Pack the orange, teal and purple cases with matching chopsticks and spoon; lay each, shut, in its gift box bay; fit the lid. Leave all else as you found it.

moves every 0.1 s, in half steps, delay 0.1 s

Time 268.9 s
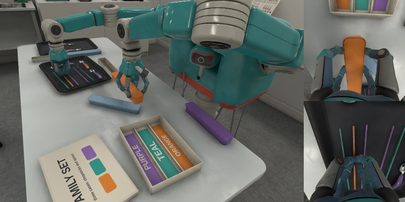C534 R397607458500600500600500491002t500493622i508500622m500508622r492500623e451546507 L488588396500600500477500403057t500535623i535500622m500465622r465500622e534515344

Rt500508495i487500492m500486492r514500491 Li462497481m502537482r537497482
Rt500509494i486500491m500485491r515500490 Li462497481m502537482r537497482
Rt500510494i485500490m500484490r517500489 Li462497481m502537482r537497482
Rt500511493i484500489m500483489r518500488 Li462497481m502537482r537497482
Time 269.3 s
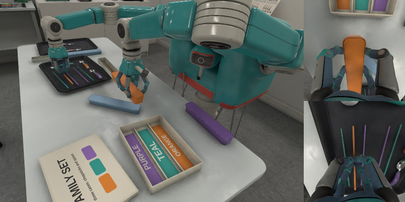C534 R397605458500600500600500491001t500493622i507500622m500508622r492500623e451544507 L488587396500600500477500403057t500535623i535500622m500465622r465500622e534515344

R506484501t500512493i482500488m500482488r519500487 Li462497481m502537482r537497482
R515460501t500513492i481500487m500481487r520500486 Li462497481m502537482r537497482
R538444504504502502500i480500486m500479486r521500485 Li462497481m502537482r537497482
R572440509507506504500 Li462497481m502537482r537497482
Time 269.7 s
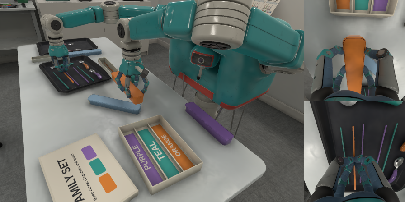C534 R399601458500600500600500491001t500493622i507500622m500508622r492500623e451542508 L488588396500600500477500403057t500535623i535500622m500465622r465500622e534515344

R598438511508508506500 Li462497481m502537482r537497482
R609436512508508506500 Li462497481m502537482r537497482
R613434512509510505500 Li462497481m502537482r537497482
R613434512509510505500e522458539 Li462497481m502537482r537497482
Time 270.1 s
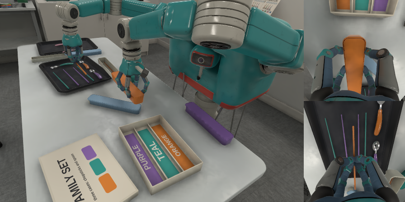C534 R418588461495600506599506486001t500493622i507500622m500508622r492500623e455534521 L488587396500600500477500403057t500535623i535500622m500465622r465500622e534515344

R609438512509508505500e521456529 Li462497481m502537482r537497482
R603446511508508502500 Li462497481m502537482r537497482
R577470509506506501500 Li462497481m502537482r537497482
R543504504 Li462497481m502537482r537497482
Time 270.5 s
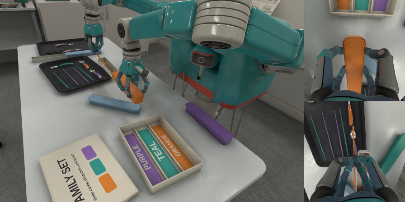C534 R441575464491599513597512480001t500493622i507500622m500508622r492500623e460525528 L488587396500600500477500403057t500535623i535500622m500465622r465500622e534515344

R518520500501502498500 Li462497481m502537482r537497482
R506514501 Li462497481m502537482r537497482
R504504502 Li462497481m502537482r537497482
R502500501500500500500 Li462497481m502537482r537497482
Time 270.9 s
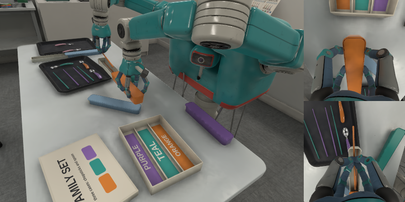C534 R447578465491599515597512479001t500493622i507500622m500508622r492500623e460525529 L488588396500600500477500403057t500535623i535500622m500465622r465500622e534515344

Li462497481m502537482r537497482
Li462497481m502537482r537497482
R502496501 Li462497481m502537482r537497482
R502506496498500499500 Li462497481m502537482r537497482
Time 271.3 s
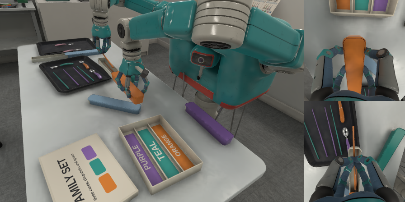C534 R447578465491599515597512479001t500493622i507500622m500508622r492500623e460526529 L488588396500600500477500403057t500535623i535500622m500465622r465500622e534515344

R502526488493502496500 Li462497481m502537482r537497482
R505534478493504496500 Li462497481m502537482r537497482
R511526470495504497500 Li462497481m502537482r537497482
R519516465 Li462497481m502537482r537497482
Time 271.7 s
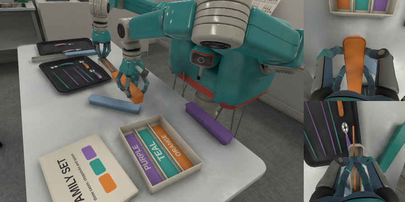C534 R447584461494599511597509476001t500493622i507500622m500508622r492500623e459528528 L488587396500600500477500403057t500535623i535500622m500465622r465500622e534515344

R524506463500500500500 Li462497481m502537482r537497482
R523500465502500501500 Li462497481m502537482r537497482
R521498468502500501500 Li462497481m502537482r537497482
R517498477502500501500 Li462497481m502537482r537497482
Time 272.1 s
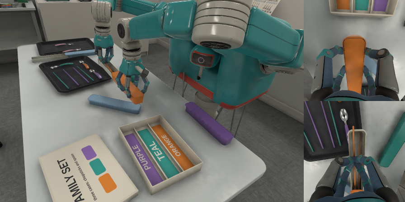C534 R452585453494599511597509476001t500493622i507500622m500508622r492500623e455530520 L488587396500600500477500403057t500535623i535500622m500465622r465500622e534515344

R511498488 Li462497481m502537482r537497482
Li462497481m502537482r537497482
R503496499 Li462497481m502537482r537497482
Li462497481m502537482r537497482
Li462497481m502537482r537497482
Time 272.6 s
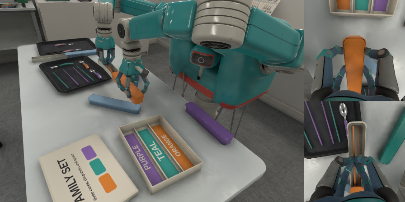C534 R454586450493599512597509476001t500493622i507500622m500508623r492500623e454531516 L488587396500600500477500403057t500535623i535500622m500465622r465500622e534515344

Li462497481m502537482r537497482
Rt500511492i483500488m500482487r518500487 Li462497481m502537482r537497482
Rt500500497i496500495m500495495r506500494 Li462497481m502537482r537497482
Rt500488500i511500500m500510500r490500499 Li462497481m502537482r537497482
Rt500483502i516500502m500516501r485500501 Li462497481m502537482r537497482
Ri516500502m500517502r483500502 Li462497481m502537482r537497482
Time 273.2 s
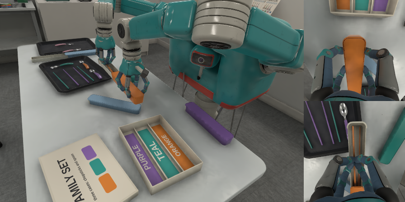C534 R454585450493599512597509476005t500491621i509500621m500509621r491500621e454531516 L488587396500600500477500403057t500535623i535500622m500465622r465500622e534515344

Ri510500501m500510501r490500501 Li462497481m502537482r537497482
Rr496500500 Li462497481m502537482r537497482
Li462497481m502537482r537497482
R502486501 Li462497481m502537482r537497482
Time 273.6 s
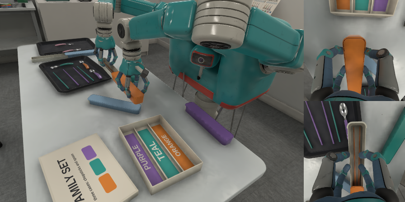C534 R454585450493599512597509476034t500476623i524500623m500524623r476500623e454531516 L488588396500600500477500403057t500535623i535500622m500465622r465500622e534515344

R502464501 Li462497481m502537482r537497482
R502454501 Li462497481m502537482r537497482
R502460501 Li462497481m502537482r537497482
R496468507 Li462497481m502537482r537497482
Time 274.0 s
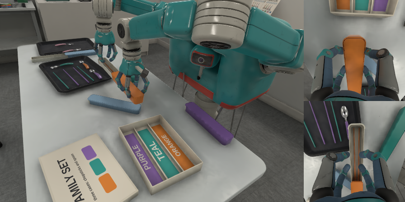C534 R454580450493599512597509476035t500476624i524500623m500524623r476500623e454528516 L488587396500600500477500403057t500535623i535500622m500465622r465500622e534515344

R486474518 Li462497481m502537482r537497482
R471486534496498498500 Li462497481m502537482r537497482
R452500554495494497500e524492558 Li462497481m502537482r537497482
R437512573495494497500 Li462497481m502537482r537497482
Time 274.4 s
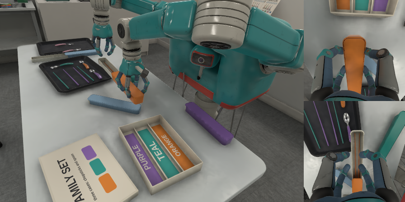C534 R450575454494599511597508477035t500476624i524500623m500524623r476500623e456527521 L488587396500600500477500403057t500535623i535500622m500465622r465500622e534515344

R426516585495494497500 Li462497481m502537482r537497482
R421518590493494496500 Li462497481m502537482r537497482
R419516591493494496500 Li462497481m502537482r537497482
R421518590495494497500 Li462497481m502537482r537497482
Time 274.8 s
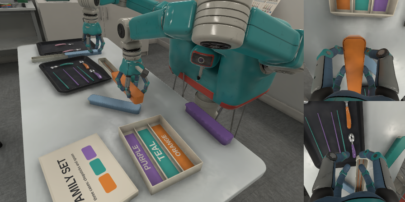C534 R434579471497600506598504481035t500476624i524500623m500524623r476500623e463527535 L488587396500600500477500403057t500535623i535500622m500465622r465500622e534515344

R422520588494492499500 Li462497481m502537482r537497482
R433532576494494499500 Li462497481m502537482r537497482
R452552556496496500500 Li462497481m502537482r537497482
R472558533 Li462497481m502537482r537497482
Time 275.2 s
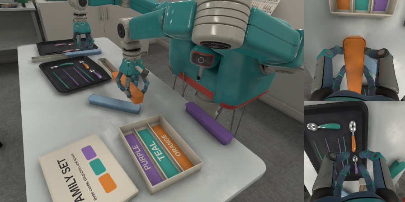C534 R417585489500600501599500485035t500476624i524500623m500524623r476500623e467528542 L488587396500600500477500403057t500535623i535500622m500465622r465500622e534515344

R488548514500498500500 Li462497481m502537482r537497482
R499530502 Li462497481m502537482r537497482
R503514499 Li462497481m502537482r537497482
Li462497481m502537482r537497482
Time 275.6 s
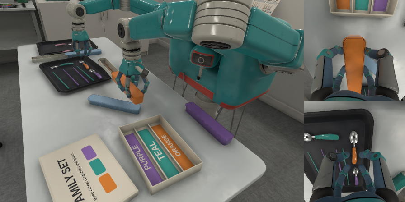C534 R413596494500600500599500487035t500476624i524500623m500524623r476500623e466532542 L488588396500600500477500403057t500535623i535500622m500465622r465500622e534515344

Li462497481m502537482r537497482
Li462497481m502537482r537497482
Li462497481m502537482r537497482
Li462497481m502537482r537497482
R505506498500498500500e497496496 Li462497481m502537482r537497482
R509524491500496500500 Li462497481m502537482r537497482
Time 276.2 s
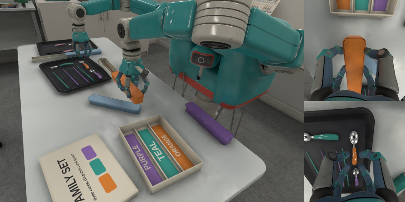C534 R413596494500600500599500487035t500476624i524500623m500524623r476500623e466532542 L488587396500600500477500403057t500535623i535500622m500465622r465500622e534515344

R511536488500494500500 Li462497481m502537482r537497482
R511542488500494500500 Li462497481m502537482r537497482
R509536491 Li462497481m502537482r537497482
R505528498 Li462497481m502537482r537497482
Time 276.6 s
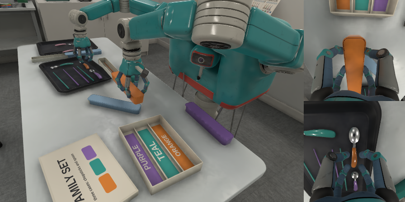C534 R415604491500600500600500491035t500476624i524500623m500524623r476500623e465534541 L488588396500600500477500403057t500535623i535500622m500465622r465500622e534515344

R502518501 Li462497481m502537482r537497482
Li462497481m502537482r537497482
Li462497481m502537482r537497482
Li462497481m502537482r537497482
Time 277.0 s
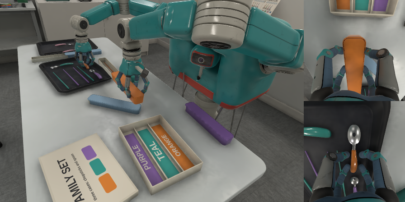C534 R415609491500600500600500491035t500476624i524500623m500524623r476500623e465536541 L488588396500600500477500403057t500535623i535500622m500465622r465500622e534515344

Li462497481m502537482r537497482
Rt500509499i493500500m500492500r507500500 Li462497481m502537482r537497482
Rt500511499i489500500m500489500r511500500 Li462497481m502537482r537497482
Rt500506499 Li462497481m502537482r537497482
Rt500505500i495500500m500498500r505500500 Li462497481m502537482r537497482
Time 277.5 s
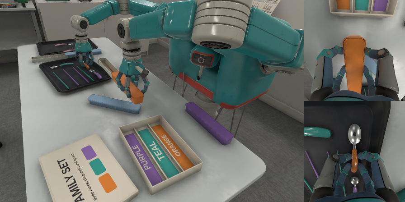C534 R415609491500600500600500491021t500484623i518500623m500518624r482500623e465536541 L488587396500600500477500403057t500535623i535500622m500465622r465500622e534515344

Rt500501499i499500499m500497498 Li462497481m502537482r537497482
Rt500504498i494500497m500492496r508500496 Li462497481m502537482r537497482
Rt500504497i492500496m500489495r510500495 Li462497481m502537482r537497482
Rt500504498i493500497m500491496 Li462497481m502537482r537497482
R502488501r507500497 Li462497481m502537482r537497482
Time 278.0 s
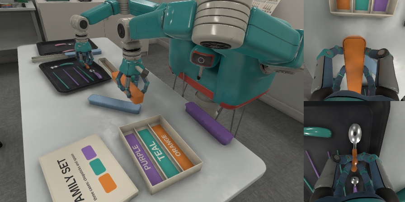C534 R415608491500600500600500491015t500487622i514500622m500515622r485500623e465536541 L488587396500600500477500403057t500535623i535500622m500465622r465500622e534515344

R502466501t500502500i496500498m500494498 Li462497481m502537482r537497482
R500440500r507500497 Li462497481m502537482r537497482
R502424501m500493497 Li462497481m502537482r537497482
R503418499t500502499 Lt500475491i462497481m502537482r537497482
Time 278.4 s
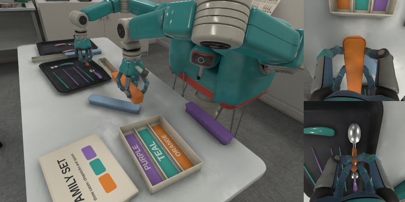C534 R415602491500600500600500491013t500488622i513500622m500515622r485500623e466534541 L488588396500600500477500403057t500535623i535500622m500465622r465500622e534515344

R504416497 Li462497481m502537482r537497482
R516420486498502499500 Li462497481m502537482r537497482
R537428463496504498500 Li462497481m502537482r537497482
R558446442495504497500e499480493 Li462497481m502537482r537497482
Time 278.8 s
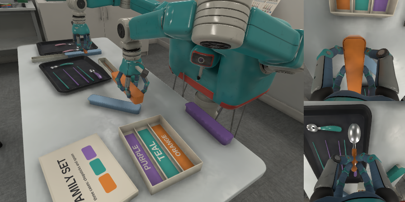C534 R417584489500600499600500490013t500488622i513500622m500514622r485500623e467528542 L488587396500600500477500403057t500535623i535500622m500465622r465500622e534515344

R573470425496506495500e495486488 Li462497481m502537482r537497482
R580484416494508495500e489494483 Li462497481m502537482r537497482
R582488412492508494500 Li462497481m502537482r537497482
R584486413492508494500 Li462497481m502537482r537497482
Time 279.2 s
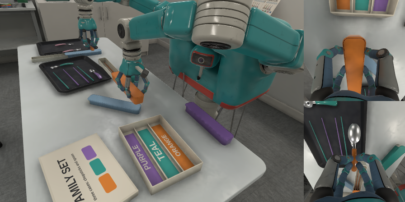C534 R432577474503600496599497486013t500488622i513500622m500514622r485500623e466525539 L488588396500600500477500403057t500535623i535500622m500465622r465500622e534515344

R585488416492508494500 Li462497481m502537482r537497482
R579490419493506496500 Li462497481m502537482r537497482
R569498428495506497500 Li462497481m502537482r537497482
R549510449496504495500 Li462497481m502537482r537497482
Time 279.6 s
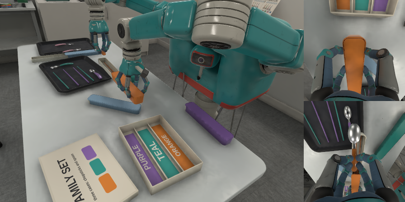C534 R450575455506599490598493481013t500488622i513500622m500514622r485500623e461526531 L488587396500600500477500403057t500535623i535500622m500465622r465500622e534515344

R525524475497502496500m499493497r508500496 Li462497481m502537482r537497482
R510526494e497502496 Li462497481m502537482r537497482
R504512500e501498503 Li462497481m502537482r537497482
R502500501 Li462497481m502537482r537497482
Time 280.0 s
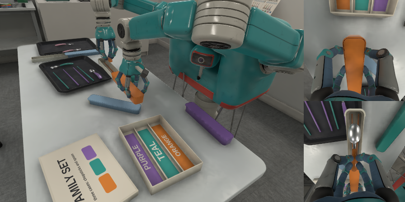C534 R457579448508599489597490478013t500488621i513500622m500514622r485500622e458528526 L488587396500600500477500403057t500535623i535500622m500465622r465500622e534515344

Rm499493497 Li462497481m502537482r537497482
Rm499493497 Li462497481m502537482r537497482
Rm499493497 Li462497481m502537482r537497482
Rm499493497 Li462497481m502537482r537497482
R503504499498502499500m499493497 Li462497481m502537482r537497482
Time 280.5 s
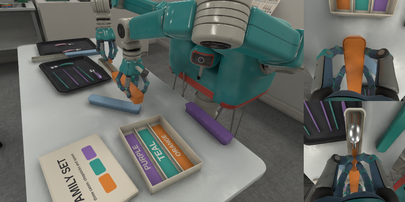C534 R457580448507599489597490479013t500488621i513500622m500514622r485500622e458528527 L488588396500600500477500403057t500535623i535500622m500465622r465500622e534515344

R505516496496502495500m499493497 Li462497481m502537482r537497482
R505522496496502495500m499493497 Li462497481m502537482r537497482
R504522497496500498500m498493496 Li462497481m502537482r537497482
R503514499m498493496 Li462497481m502537482r537497482
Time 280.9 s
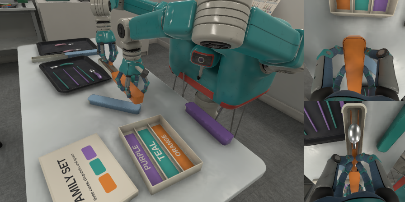C534 R457583447510599486597487477013t500488621i513500622m500514622r485500622e458530527 L488588396500600500477500403057t500535623i535500622m500465622r465500622e534515344

Rm498493497 Li462497481m502537482r537497482
Rm498493497r509500495 Li462497481m502537482r537497482
Ri494500497m498491496r510500494 Li462497481m502537482r537497482
Rt500503499m498491496r511500494 Li462497481m502537482r537497482
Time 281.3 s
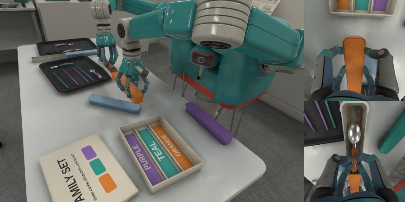C534 R458585447510598486597487478013t500488622i513500622m500515622r485500622e458531527 L488587396500600500477500403057t500535623i535500622m500465622r465500622e534515344

Rt500502499i497500498m499495498r506500497 Li462497481m502537482r537497482
Rt500499500i501500500m500500501r500500501 Li462497481m502537482r537497482
Rt500498500i502500500m500502500r498500500 Li462497481m502537482r537497482
Rt500497500i503500500m500503500r497500500 Li462497481m502537482r537497482
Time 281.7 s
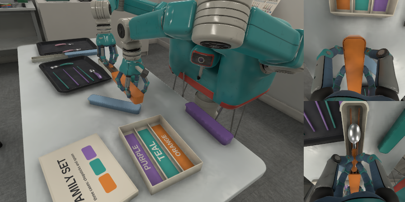C534 R458585447510598486597487478014t500488621i514500622m500515623r485500622e458531527 L488587396500600500477500403057t500535623i535500622m500465622r465500622e534515344

Rt500496500i504500500m500504499r496500499 Li462497481m502537482r537497482
Rt500496500m500504500r496500500 Li462497481m502537482r537497482
Rt500496500i503500500 Li462497481m502537482r537497482
Rt500496501i503500501m500502501r497500501 Li462497481m502537482r537497482
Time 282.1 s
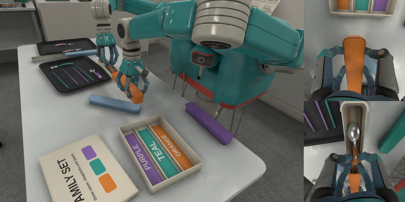C534 R458585447510598486597487478022t500484621i517500622m500519622r481500622e458531527 L488588396500600500477500403057t500535623i535500622m500465622r465500622e534515344

R500488504i503500501m500502501 Li462497481m502537482r537497482
R495472513t500497501 Li462497481m502537482r537497482
R484468530m500501500 Li462497481m502537482r537497482
R470480552498500499500 Li462497481m502537482r537497482
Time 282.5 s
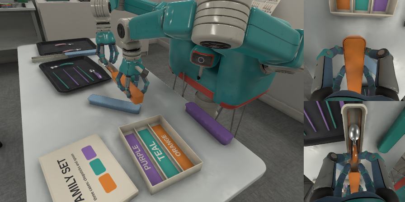C534 R457582448510598485597487478028t500480622i520500623m500521623r479500623e459530528 L488588396500600500477500403057t500535623i535500622m500465622r465500622e534515344

R460490567 Li462497481m502537482r537497482
R457494573498500499500 Li462497481m502537482r537497482
R458494571497500501500 Li462497481m502537482r537497482
R460494567497500501500 Li462497481m502537482r537497482
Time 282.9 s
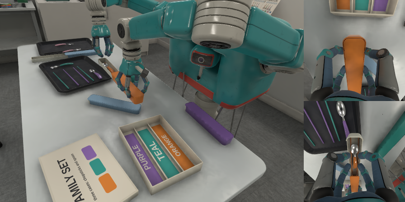C534 R449580461511598484597486478029t500478623i521500623m500521623r479500623e465527539 L488588396500600500477500403057t500535623i535500622m500465622r465500622e534515344

R467494559 Li462497481m502537482r537497482
R477496544500498500500i501500500 Li462497481m502537482r537497482
R486496527 Li462497481m502537482r537497482
R493496512500500500500 Li462497481m502537482r537497482
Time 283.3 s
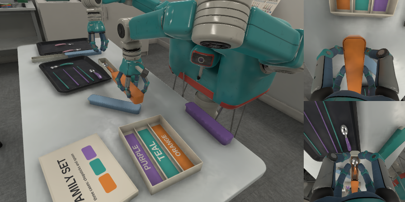C534 R441579474511598483597486479030t500478623i521500623m500521623r479500623e471525546 L488587396500600500477500403057t500535623i535500622m500465622r465500622e534515344

R498498504 Li462497481m502537482r537497482
Li462497481m502537482r537497482
Li462497481m502537482r537497482
Li462497481m502537482r537497482
Li462497481m502537482r537497482
R501504503491500495500t500504500i496500500m500495500r504500500 Li462497481m502537482r537497482
